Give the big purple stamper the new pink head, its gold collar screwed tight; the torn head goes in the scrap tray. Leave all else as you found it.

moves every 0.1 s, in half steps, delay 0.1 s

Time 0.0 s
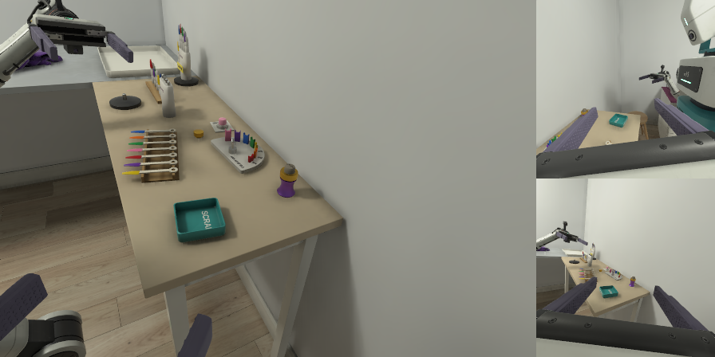C536 R478555281521510597598496479128e416607215 L418546407567510426427486433128e327580414

hold
B504500494
B515500479
B526499462
R504502500 L506502501 B532499453
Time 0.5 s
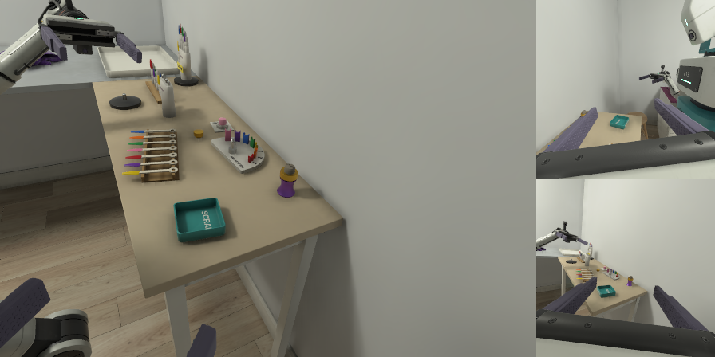C536 R482555278527510596596495473128e416607216 L430546407562510422424486437128e339580419

B530499457
B520499472
hold
R496498500 L494498499
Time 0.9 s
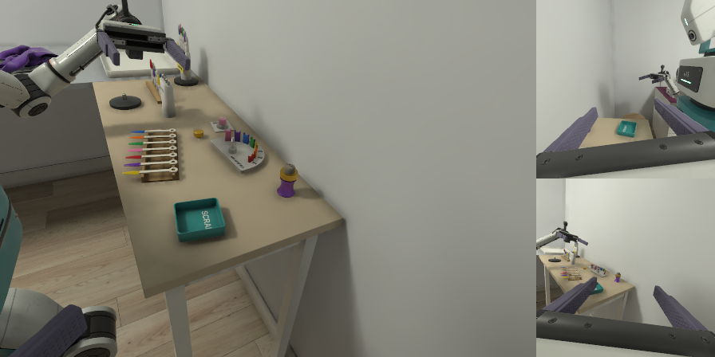C536 R488555272535510593593496465128e417607216 L448546406554510417418486445128e359580427

hold
hold
hold
hold
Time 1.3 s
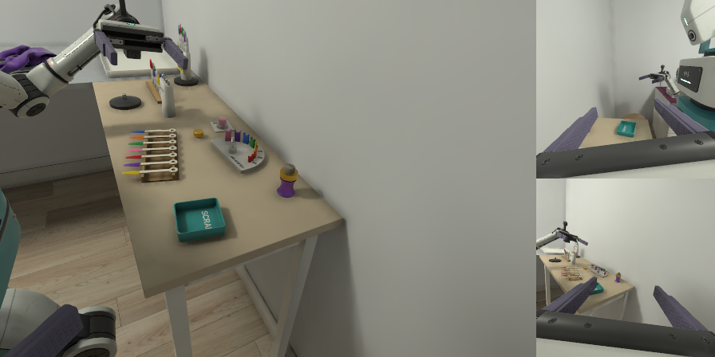C536 R487555273535510593594496465128e417607216 L447546406555510417418486444128e357580426

R514510517498496500460
R529522536498492500460
R545534554496488500460
R556540567494486503460
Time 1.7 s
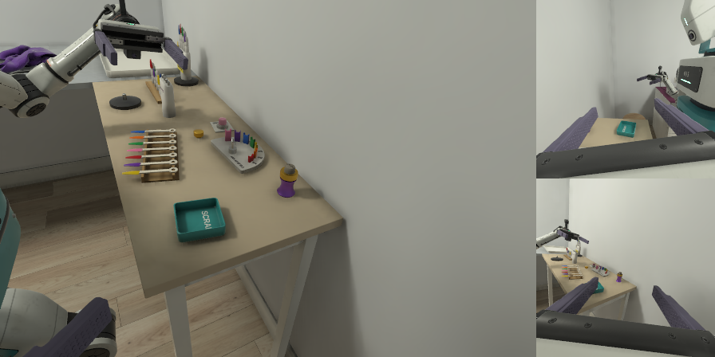C536 R493559280530511595596495471101e422607216 L447546406555510417418486444128e358580426

R559546579494486503471
R558548587494486503500
R556548591492484501500
R553546594492484501500
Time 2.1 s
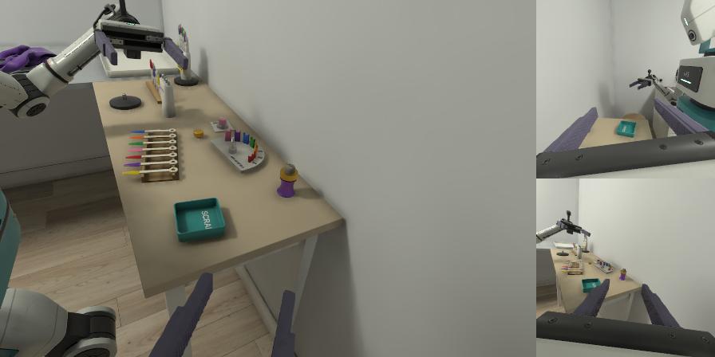C536 R505569298517516597598496483072e438606218 L447546406555510417418486444128e358580426

R549546596494486503500e572498542
R545546596494486503500e569500554
R541546601494486501500e567496558
R537544603494486501500e564492563
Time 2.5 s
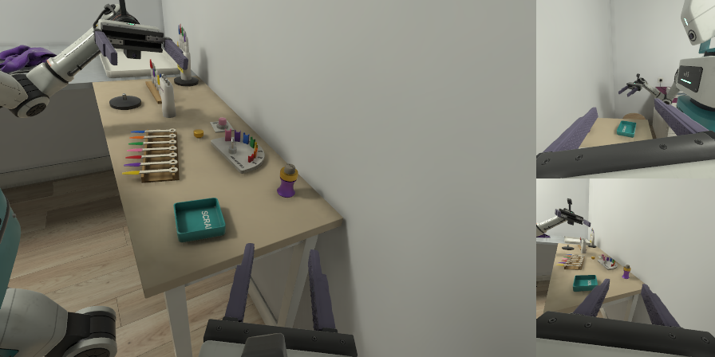C536 R515580320505521598600497495072e453606229 L447546406555510417418486444128e358580426

R533542603494486501500e558490569
R529542606494486501500e555486573
R526540608494488503500e551482578
R524540608494488503500e545478580
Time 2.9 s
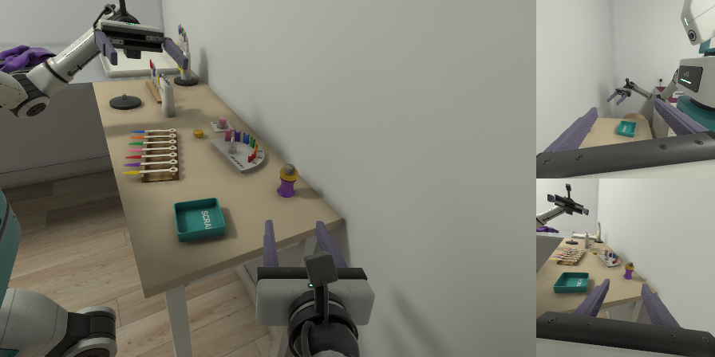C536 R521589343494525597600498507072e465603244 L447546406555510417418486444128e358580426

R520538609496488500500e544474584
R518538609496488500500e540466585
R513534603494488501500e536462583
R510530591496490500500
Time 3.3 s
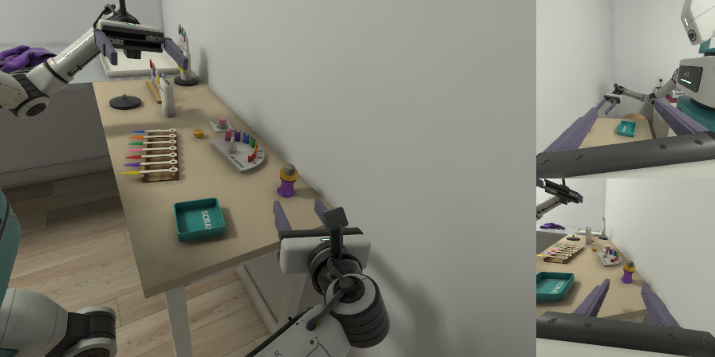C536 R525597366483528595598499517072e474595263 L447546406555510417418486444128e358580426

R508522568496494500500
R506512544498496500500
R504506522
hold
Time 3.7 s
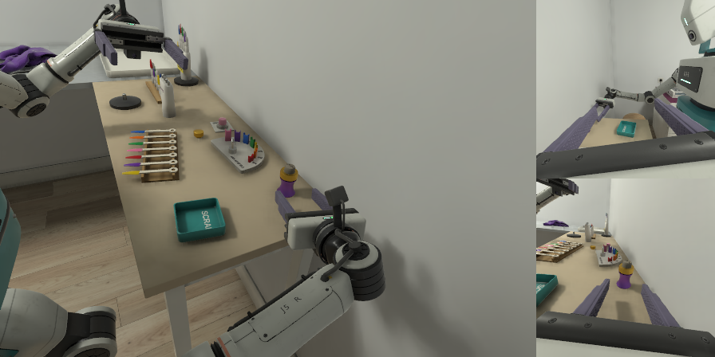C536 R526600376479529593598500522072e478589272 L447546406555510417418486444128e358580426

hold
hold
R495502516
R489506533
R484510544
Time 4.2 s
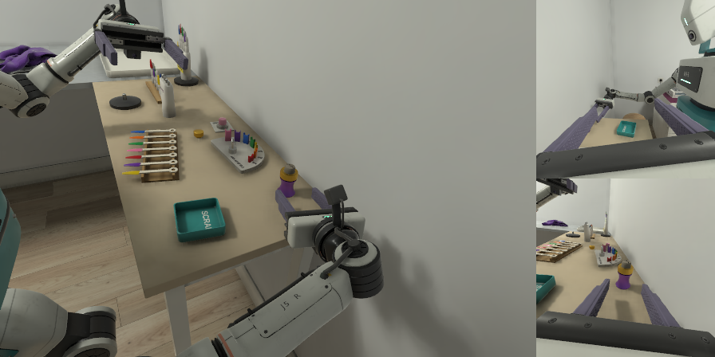C536 R525601379480529594598500521072e477589274 L447546406555510417418486444128e358580426

R484512546
R486514547
R490514547
R491512539
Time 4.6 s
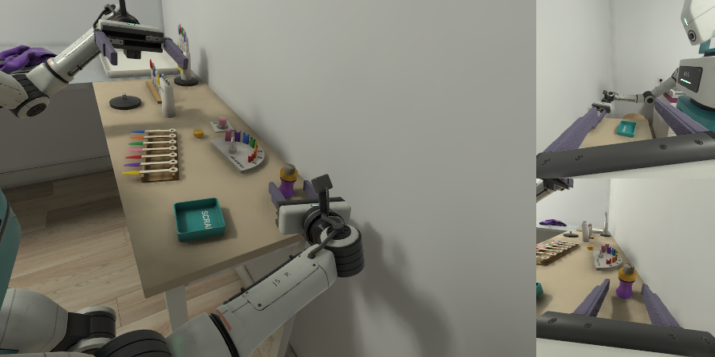C536 R522604389479529593598500522072e476587281 L447546406555510417418486444128e358580426

R494508527
R497506514
hold
hold
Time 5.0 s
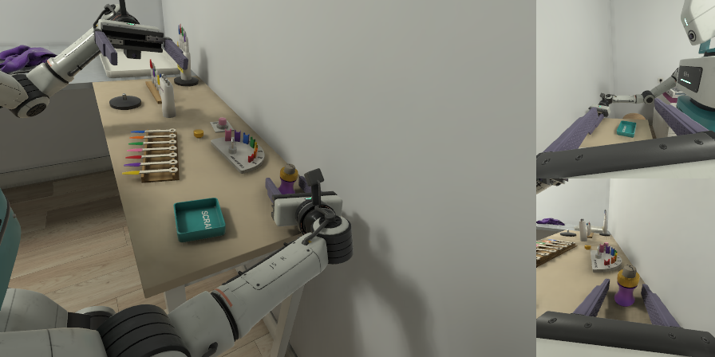C536 R521605394480529594598500521072e476585284 L447546406555510417418486444128e358580426

hold
R500500498500500500460 L500500500500500500460
R500500500500500500460 L500500500500500500460
R500500500500500500460 L500500500500500500460
R500500500500500500460
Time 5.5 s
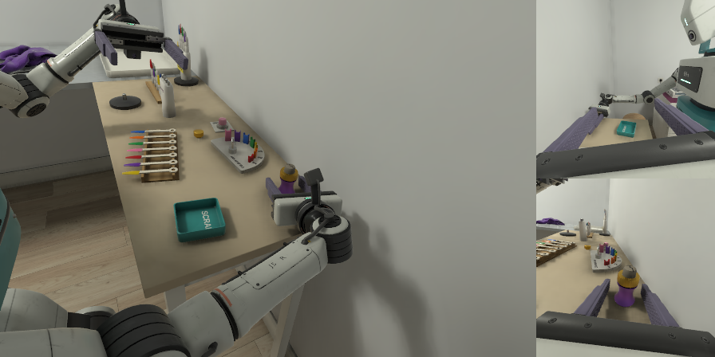C536 R521605394480529594598500521049e476585284 L447546406555510417418486444127e358580426

R500500500500500500462 L500500500500500500460
L500500500500500500462
hold
hold
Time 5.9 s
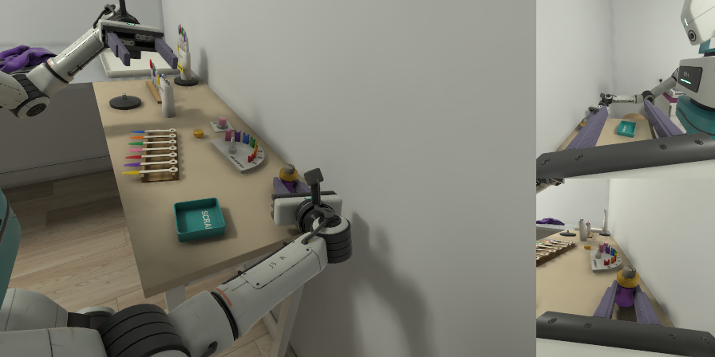C536 R521605394480529594598500521033e476585284 L447546406555510417418486444061e358580426

hold
hold
R502498500 L510506495508504497500
R502494500 L527516490523510492500
R500490500 L547526482541518486500
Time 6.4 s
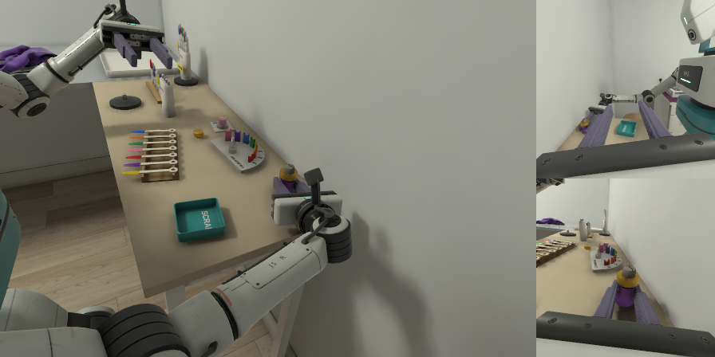C536 R521605394480529593598500521033e476585283 L448547405553513416417490445058e360578428

R496490498 L562536474556526479500
R492492497 L572542474562532476500
R488496497 L576546473564534478500e621470509
R484498495 L580546473566538478500e617462502
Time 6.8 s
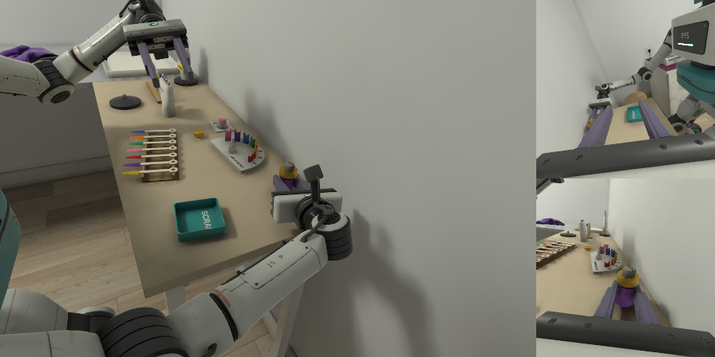C536 R520603394480529594598500521033e476587282 L462555400539541418408522467058e382570433

R482498496 L582544473564542478500e601438503
R483500493 L580544475563544480500e592428498
R483500493 L580544477561546483500e591424488
R484500495 L582544477559550483500e594426476
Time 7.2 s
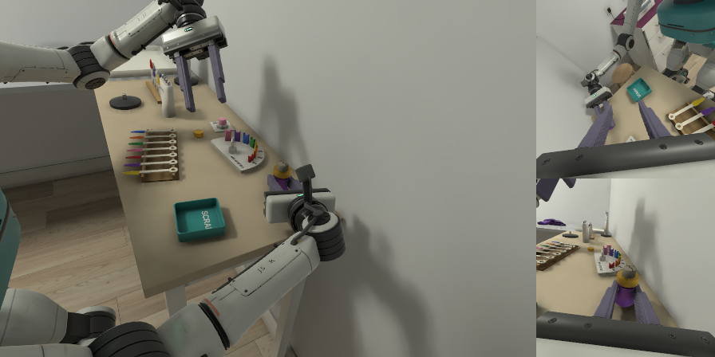C536 R516603393480529594598500521033e473590280 L479565394523572435410541513058e404556432

R484500497 L582542477557552487500e593422464
R488502497 L580540479555554489500e598430447
R492504497 L581538481556558493500e600440427
R496506498 L581538481552558495500
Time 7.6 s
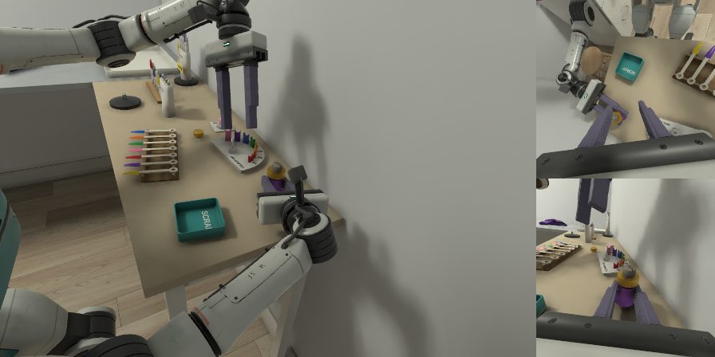C536 R513604392480529594598500521032e472593278 L497574390509593464429531563058e426540421

R498506500 L579534481548556498500
R500506500 L565528484540548500500
R500504500 L545520488530534501500
R500502500 L527512492518520500500
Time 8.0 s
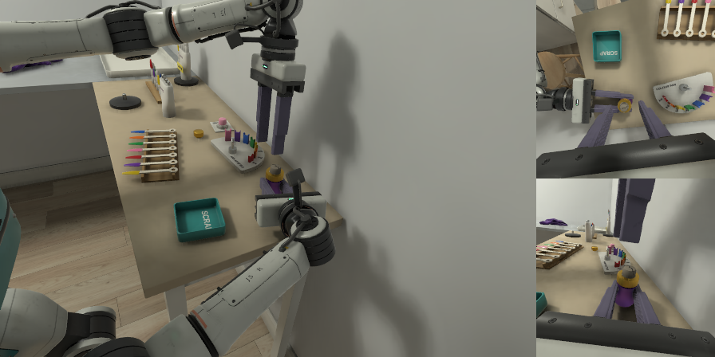C536 R513605392480529594598500521032e471593278 L512580387500600494460505591058e441533401

L514506495
L504502498502502498500
L500502498
R500500500
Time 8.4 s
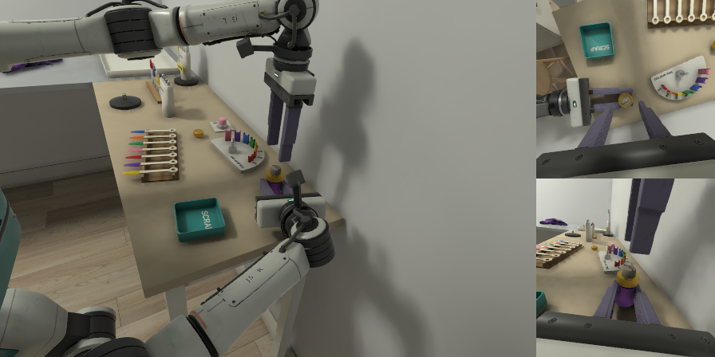C536 R513605392480529594598500521032e471593278 L514581387500600500466500594058e442532399

hold
hold
R498498496 L498520496500508500500
R493496495e492508499 L495542492500516500500
R493498495 L493552495500518500500
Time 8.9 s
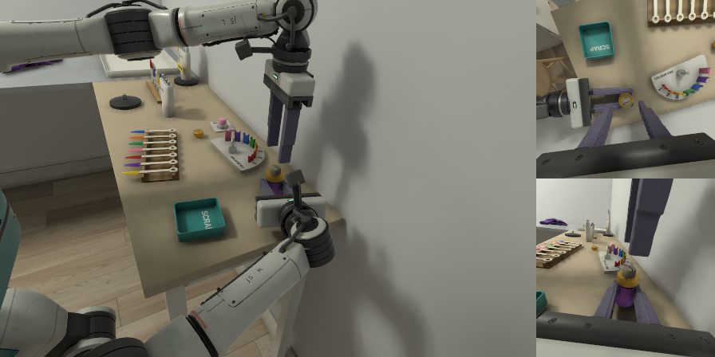C536 R513605391480529594598500521032e470594278 L514584386500600500469500595058e442535401

R496500496 L494552497500518500500
R498502496 L498546496500518500500
R498502496 L500538498500514500500
R498502498 L500522500500508500500
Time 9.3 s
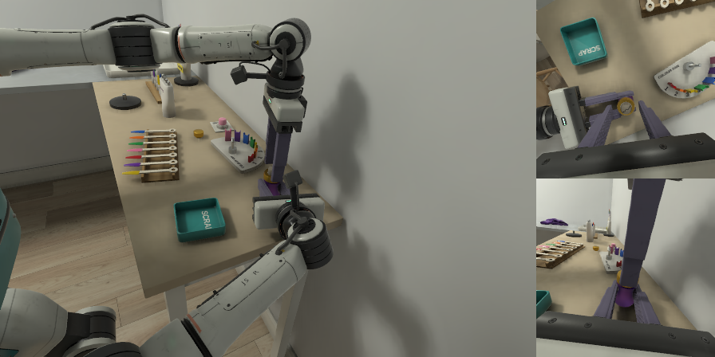C536 R512605390480529594598500521032e470595277 L513595385500600500482500598058e441540402

L500506500
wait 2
L500500500500500500460
L500500500500500500460
L500500500500500500460
hold
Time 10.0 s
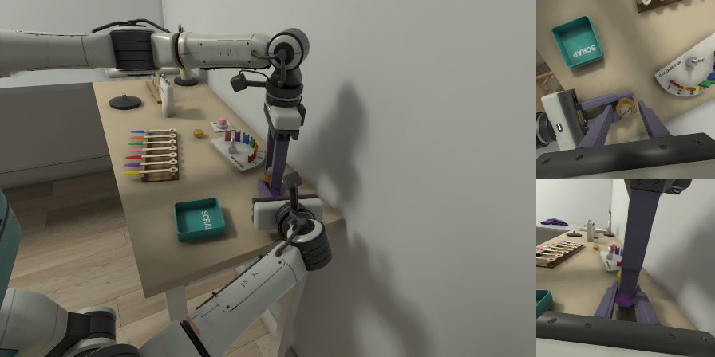C536 R512605390480529594598500521032e470595277 L513597385500600500485500599058e441541403

hold
L500500500500500500460
L500500500498492500490
L500500500498454500490
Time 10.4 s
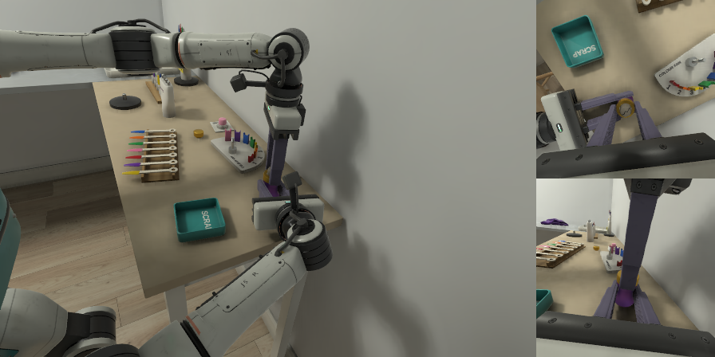C536 R511605390480529594598500521032e470595277 L513597385500600500484500599040e441541403

R500500500 L500500500500412500490
L500500500500392500500
L500500500500388500500
L502500500500390500500
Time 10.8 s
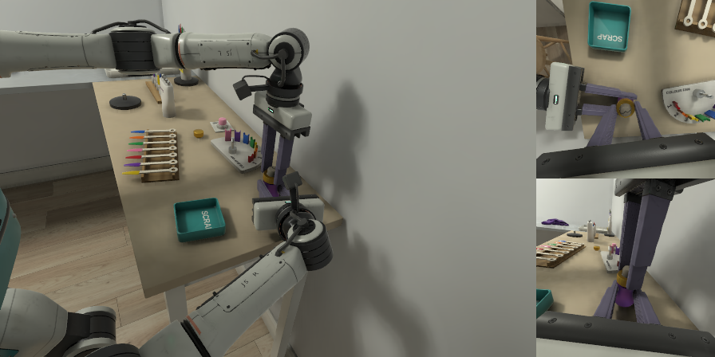C536 R511605390480529593598500521032e470595277 L513597385500600500428500569040e441541402

L502500498500390500500
L500500500500390498500
L500500500500390498500e502512500
L500500500500390500500
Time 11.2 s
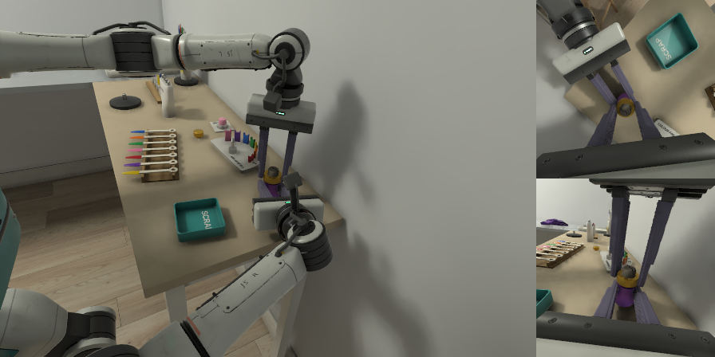C536 R512605390480529594598500521032e470595277 L513597385500600500400500493040e441543402

L502500500500388500500
L502500500500388498500
L502500500500390498500
L502500500500390500500
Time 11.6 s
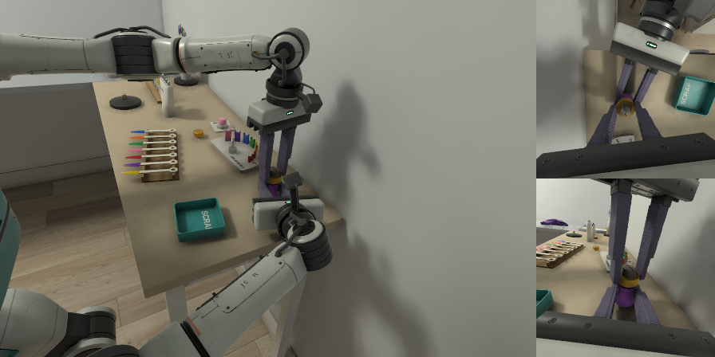C536 R512605390480529594598500521032e470595277 L513597385500600500438500421040e441544402

L502500500500390500500
L502500500500390500500
L502500500502390500500e499512494
L502500500502388500500
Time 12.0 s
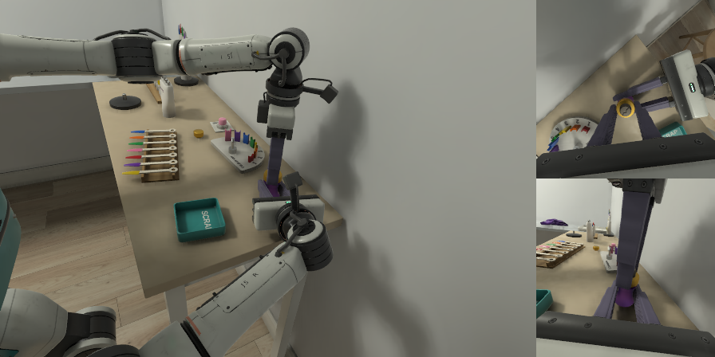C536 R512605390480529594598500521032e470595277 L513597385500600500516500401040e441545401

L502500502502388500500
L500500502500390500500
L500500502500390500500
L500500502502390500500
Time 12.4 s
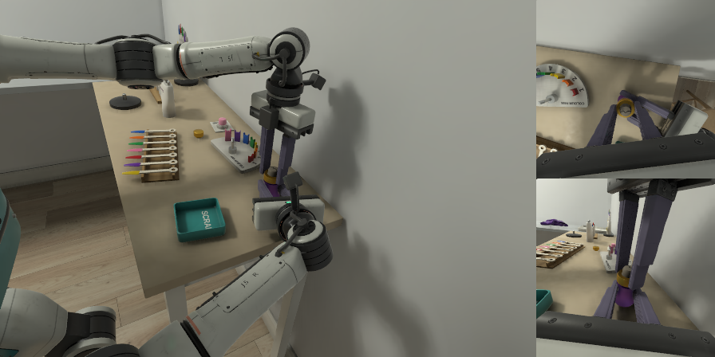C536 R512605390480529594598500521032e470595277 L513597385500600499584500446040e441547400

R498500500500500500500 L502500502502390500500
L500500502500388500500e503516492
L500500502500388500500
L500500500502390500500
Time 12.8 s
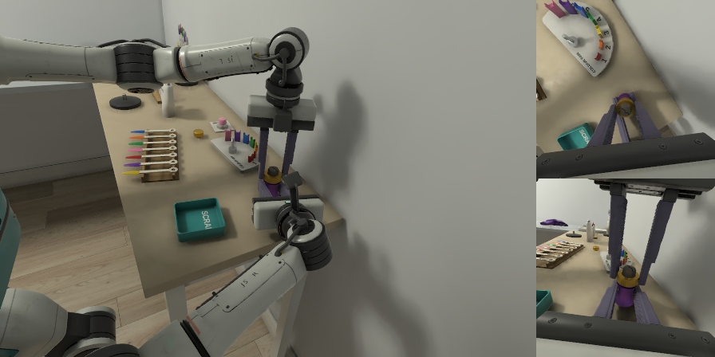C536 R511605390480529594598500521032e470595277 L513596385500600499597500526040e442550399

L502500500502398500500
L502500500500436500500
L500500502500476500500
hold
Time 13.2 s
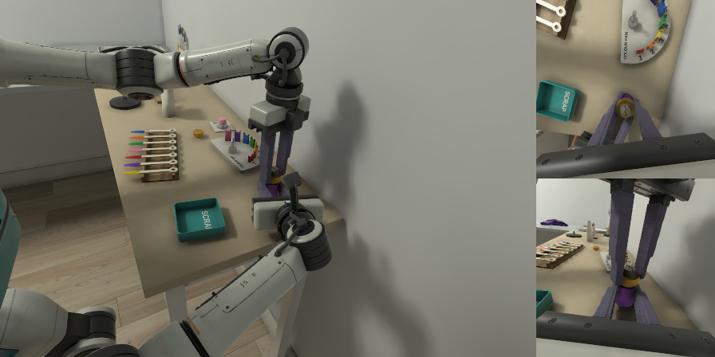C536 R511605390480529594598500521032e470595277 L513596385500600500565500576040e442551398

hold
L500500500500500500511
hold
hold
hold
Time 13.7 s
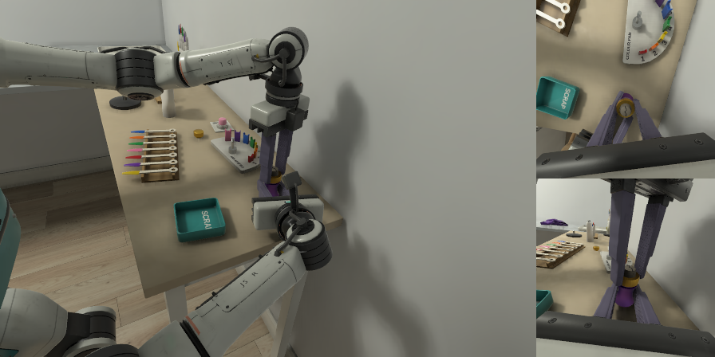C536 R511605390480529593598500521032e470595277 L513596385500600500565500576051e442551398

L500500500500508500500
L500500500500546500500
L500500500500588500500
L500498500500606500500
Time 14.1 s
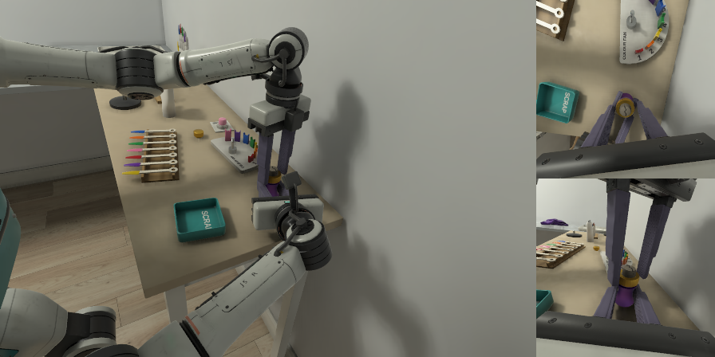C536 R511605390480529594598500521032e470595277 L513596385500600500581500559051e442550399

L500500500500608500500
L500500500500610500500
L500500500500610500500
L500500500500608500500
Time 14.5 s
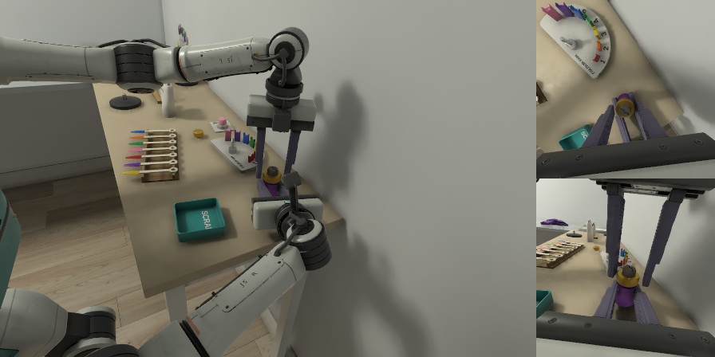C536 R511605390480529594598500521032e470595277 L513596385500600500598500480051e441547400

L500500500500608500500
L502500500500610500500
L500500500500610500500
L500500500500610500500
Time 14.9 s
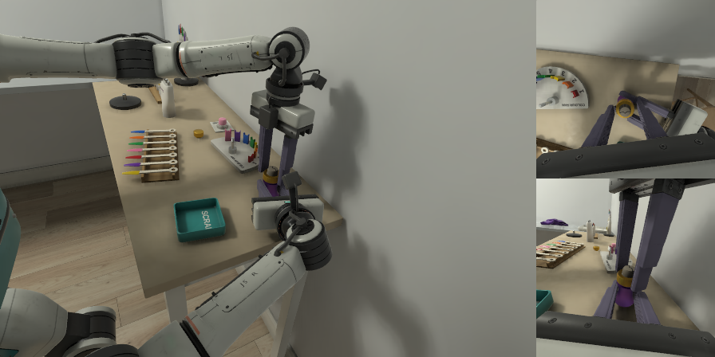C536 R511605390480529594598500521032e470595277 L513596385500600500552500415051e441545401

L500500500500610500500e496502502
L500500500500608500500
L500500500500608500500
L500500500500610500500
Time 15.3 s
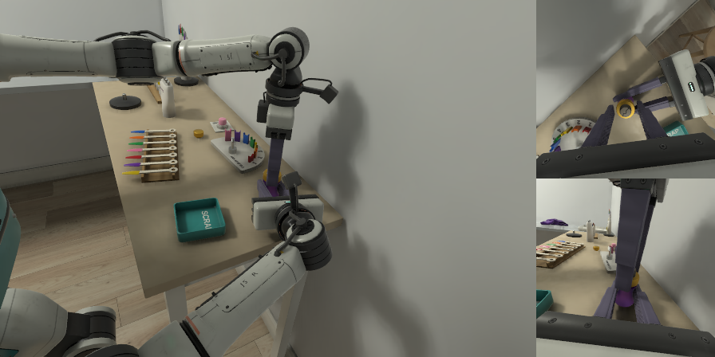C536 R511605390480529594598500521032e470595277 L513596385500600500473500404051e441544401

L500500500498610500500
L500500500500608500500
L500500500500608500500
L500500500500610500500
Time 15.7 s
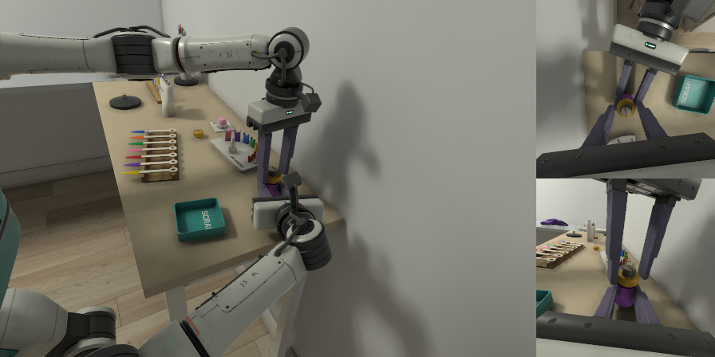C536 R511605390480529594598500521032e470595277 L513596385500600500411500454051e441543402

L500500502500610500500
L500500500500610500500
L500498500500602500500
L500500500500562500500
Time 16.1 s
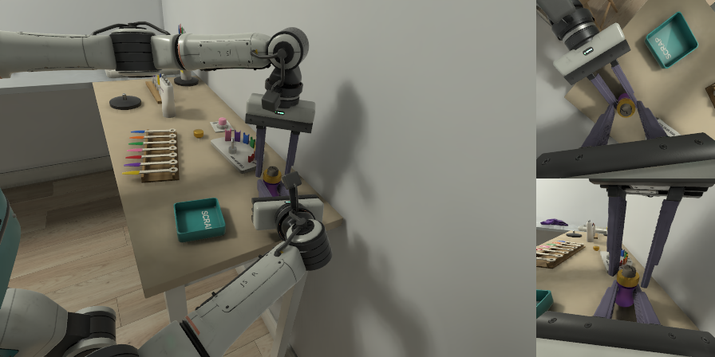C536 R511605390480529594598500521032e470595277 L513596385501600500406501534051e440541403

L500500500500522500500
hold
hold
L500500500500498500460
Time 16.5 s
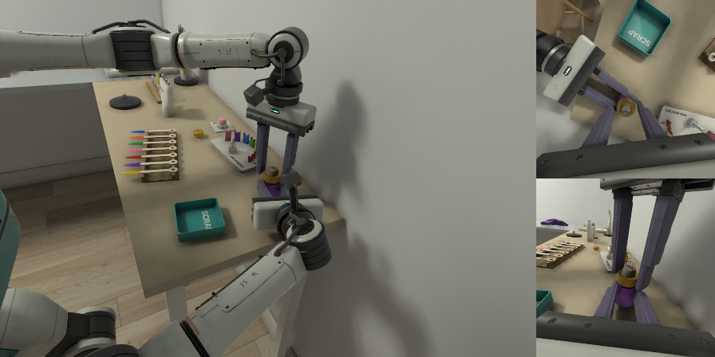C536 R511605390480529594598500521032e470595277 L513596385501600500414501551051e440541403

L500500500500500500460
L500500500500500500460
hold
hold
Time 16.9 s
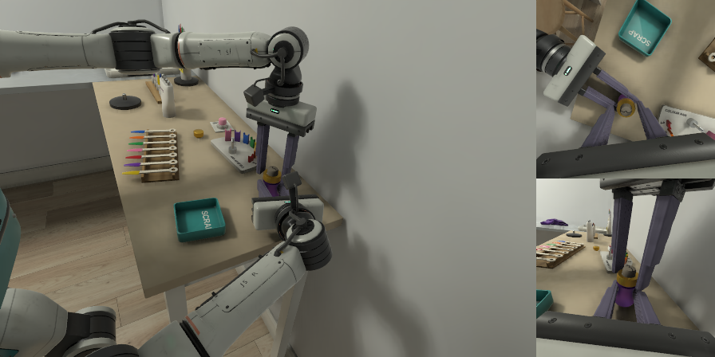C536 R511605390480529594598500521032e470595277 L513596385501600500414501551045e440541403

L502500500500500500460
L502500500500492500500
L502500500500454500500
L500500500500412500500
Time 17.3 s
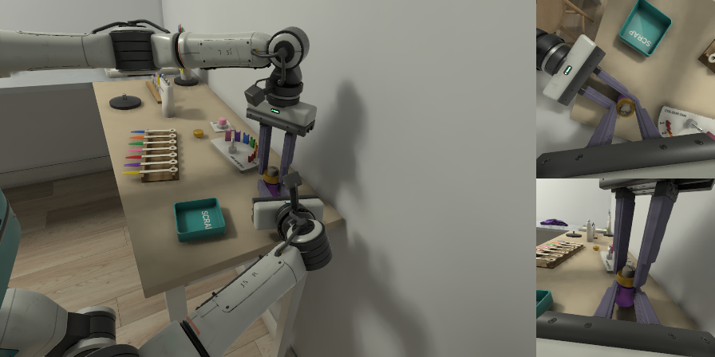C536 R512605390480529594598500521032e470595277 L513596385500600500411500545040e441541402

L500500500500392500500e504512496
L500500500500390500500
L502500500500390500500
L502500500500390500500
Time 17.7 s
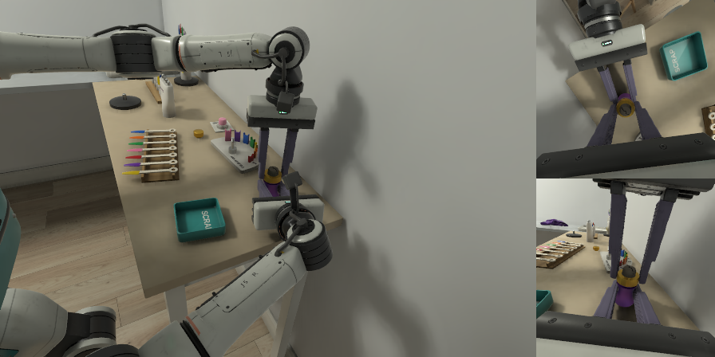C536 R512605390480529594598500521032e470595277 L513596385500600500405500468040e441543402

L502500500500390498500
L502500500500388498500
L502500500500388500500
L502500500500390500500
